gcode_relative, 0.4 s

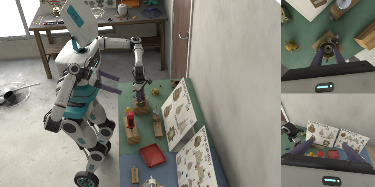R 375 -284 464, 82 24 -52, 34 -94 10, 128. L 427 38 88, 0 0 -100, -27 -96 0, 41. Base. Camera 777 -1525 1456, -17 76 -63, 98 18 -4

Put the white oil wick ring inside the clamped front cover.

T2 G91 G1 X-0.2 Y-0.4 Z3.9 A0.0 B0.0 C0.0 S51.3
